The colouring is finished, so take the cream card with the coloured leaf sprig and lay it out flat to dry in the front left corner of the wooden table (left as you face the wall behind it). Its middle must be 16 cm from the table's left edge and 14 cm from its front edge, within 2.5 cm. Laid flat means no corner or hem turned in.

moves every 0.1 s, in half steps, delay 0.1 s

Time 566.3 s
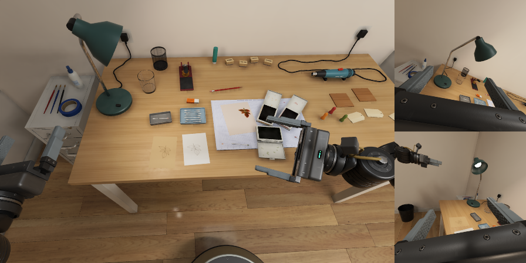C557 R540602309405507531526460588110e656634292 L416590306492507599598481509110e393623197

hold
R500504500 L500504500
R500514500e500514500 L500514500e500514500
R500530500e500530500 L500530500e500530500
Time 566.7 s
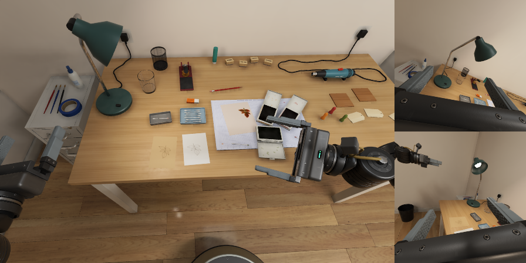C557 R540602309405507531526460588110e656634292 L416590306492507599598482509110e393623197

R500544500e500544500 L500544500e500544500
R500554500e501556494 L500554500e503556497
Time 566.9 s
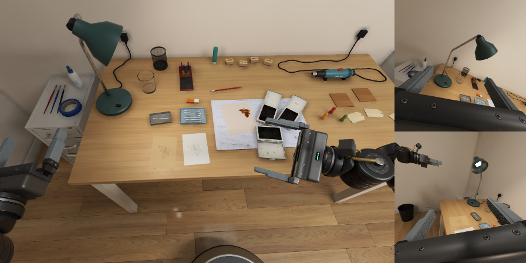C557 R540605309405507531526460588110e656637292 L416593306492507599598481509110e393626197

R500554500e501556494 L500554500e503556497
R500550500e500552497 L500550500e502552499
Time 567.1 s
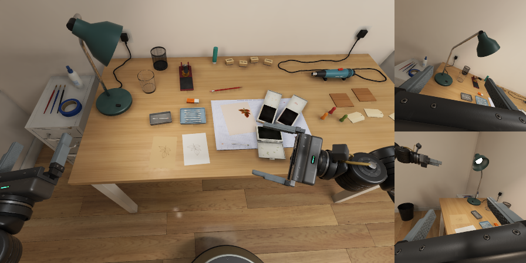C557 R540610309405507531526460588110e656642291 L416598306492507599598481509110e394631197

R500544500e500544500 L500544500e500544500
R500544500e500544500 L500544500e500544500
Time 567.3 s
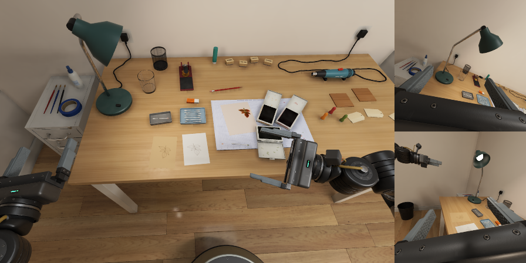C557 R540615309405507531526460588110e656648291 L416604306492507599598481509110e394637197

R502544499e500542500 L500542500e500542500
R502542499e501542502 L500540500e498542501
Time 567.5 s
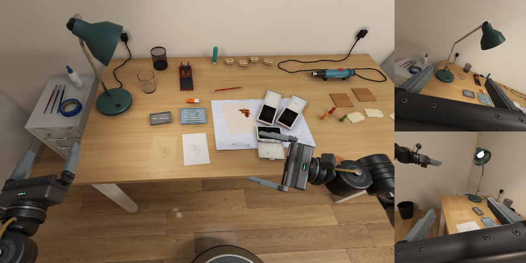C557 R540620309405507531526460588110e656652291 L416608306492507599598481509110e394641197

R500544500e500544500 L500544500e500544500
R500544500e500544500 L502544499e500544500
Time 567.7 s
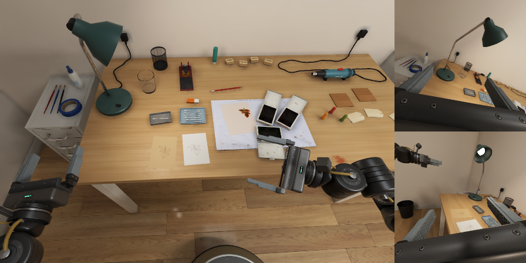C557 R540624309405507531526460588110e656656291 L416612306492507599598481509110e394645197

R500544500e500544500 L502544499e500544500
R500538500e500538503 L500538500e497538503
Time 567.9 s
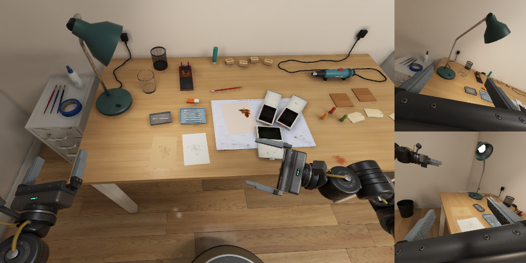C557 R540629309405507531526460588110e656661291 L416617306492507599598481509110e394650197

R500528500e499528508 L500528500e494528505
R500514500e499514508 L500514500e495512504
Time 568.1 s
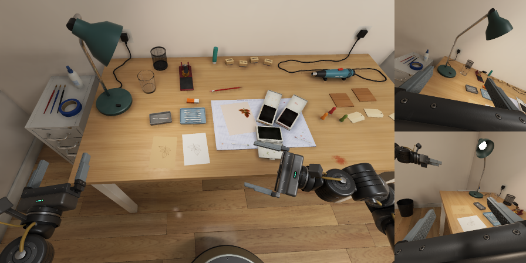C557 R540633309405507531526460588110e656665291 L416621306492507599598481509110e394654197

hold
hold
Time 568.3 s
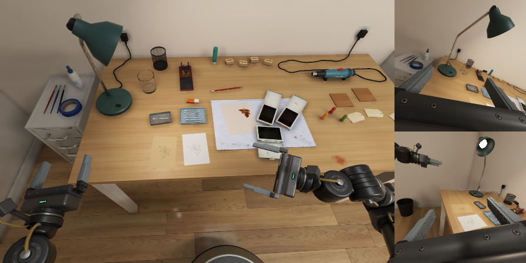C557 R540634309405507531526460588110e656666292 L416623306492507599598481509110e393655198

hold
hold
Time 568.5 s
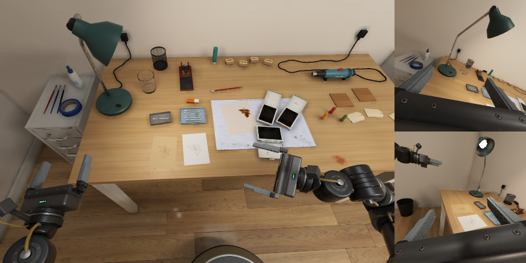C557 R540634309405507531526460588110e656666292 L416622306492507599598481509110e393655198

R500506513497500497500 L500514510498502491500
R502512524496500495500 L504526520496506483495
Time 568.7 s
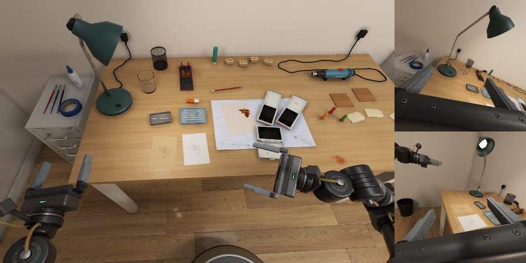C557 R540634309405507531526460588110e656666292 L416623306492507599598481509110e393655197

R500514531495500494500 L504536527494508477500
R499516534492500493500 L505540532493508472497
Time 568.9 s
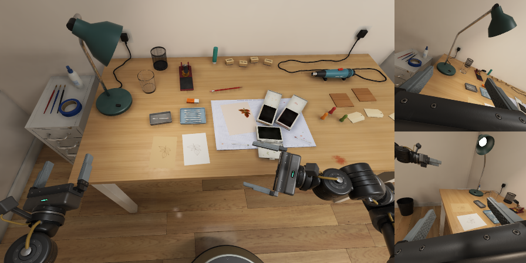C557 R540635311405509531525461588110e656666292 L417625308494509599597476508105e393656198

R500516536492500493500 L509542537492510468500
R502518537492500493500 L511546540492510465497
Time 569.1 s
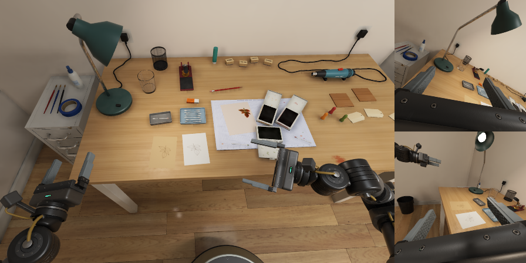C557 R540637315406512531524463590110e656665293 L417630312499512599594465505102e394657199

R501518540494498492500 L517548543491512466500
R501518543492498491500 L521550545490514465496
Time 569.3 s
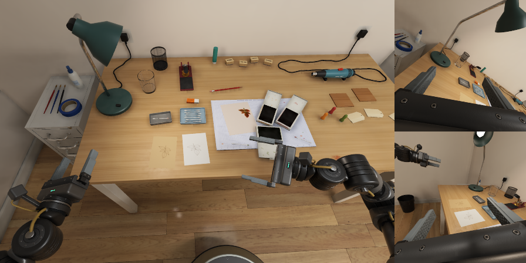C557 R540639318406515530524464590110e656664293 L418633315503514599590457504099e394657199

R501518546490500490500 L528548547490516465500
R502520547490500490500 L536548551491518463497
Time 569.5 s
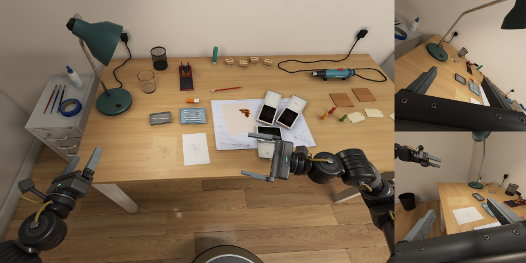C557 R540640322406518529522466591110e656663294 L420638320509517598584446501095e393657201

R502522547490500490500 L544544552491518463500e490474532
R503522549491500489500 L550542552491518466496
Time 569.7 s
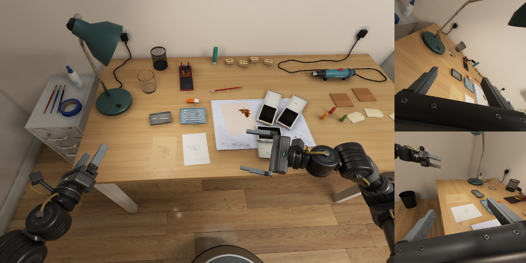C557 R540642327407522528521469593110e655661295 L423643325517519597577436499092e393656204

R502520547491500489500 L556538550490518469500
R504518546491500492500 L557534549490520472496
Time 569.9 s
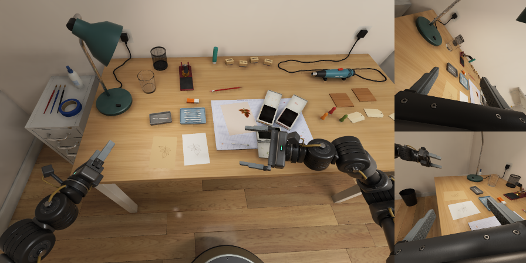C557 R540645332408526527519471594110e654660297 L428647330525519595569427497088e391652207

R504520546491500492500 L562532548489520473500e503510562
R505520547490500490500 L570530549489522473500
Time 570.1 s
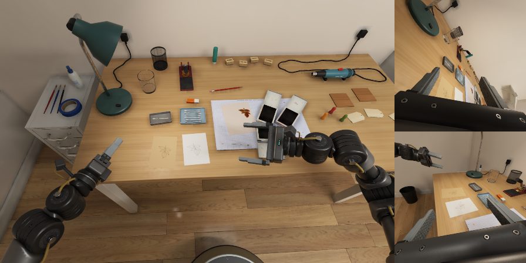C557 R540646336408530526518473595110e653658298 L434651335533520592561421495084e390649212

R505520550491500489500 L584528553489524473496
R506522552490500488500 L592524554489526473500
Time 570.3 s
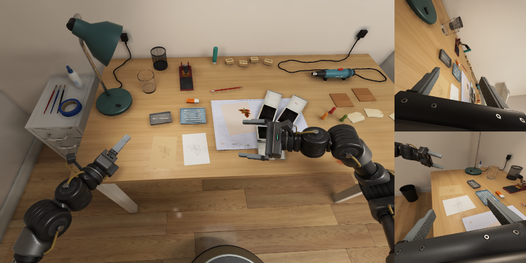C557 R541648341409534525518476595110e651656300 L440654339541520589553415494084e392653219

R507522553488500489500 L600520553487526474496
R509522552488500489500 L607514550484528477500
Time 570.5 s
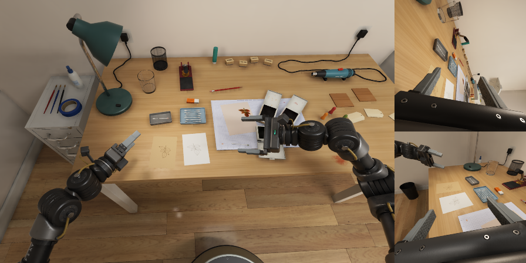C557 R541651348411539523516479596110e648652302 L451657346553518583542409493076e398663234

R507522551490500490500 L612508546484530480495
R509520552491500489500 L614502542485528481500
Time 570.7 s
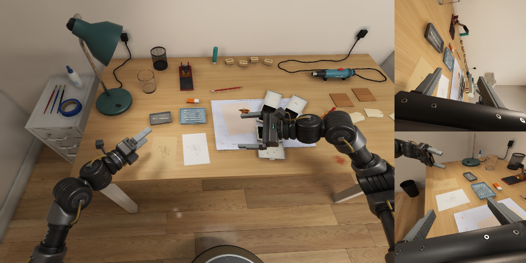C557 R542653352412542522515482597110e647650303 L459658350560518578536407494076e401665239

R509520552490498488500 L613502538485528484496
R507520553490498488500 L613500535483528488500
